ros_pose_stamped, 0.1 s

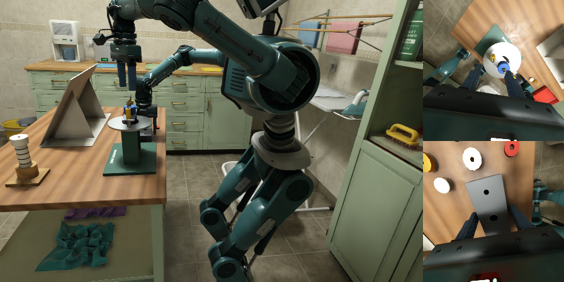R 443 -249 23, -1 0 -100, -100 -3 1, 70. L 468 6 285, 1 1 -100, 56 -83 0, 52. Base. Camera 343 859 469, -16 -90 -40, -99 15 6
right_pose: {position: {x: 0.4432, y: -0.2493, z: 0.0234}, orientation: {x: 0.718, y: -0.696, z: -0.004, w: 0.005}}
right_gripper: {position: 0.0696}
left_pose: {position: {x: 0.4684, y: 0.0058, z: 0.2850}, orientation: {x: -0.955, y: -0.295, z: -0.005, w: 0.002}}
left_gripper: {position: 0.0524}
base: {forward: 0.0000, left: 0.0000, turn_left: 0.000}

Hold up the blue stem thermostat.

right_pose: {position: {x: 0.4431, y: -0.2492, z: 0.0236}, orientation: {x: 0.718, y: -0.696, z: -0.004, w: 0.005}}
left_pose: {position: {x: 0.4738, y: -0.0301, z: 0.2763}, orientation: {x: -0.948, y: -0.317, z: -0.002, w: -0.001}}
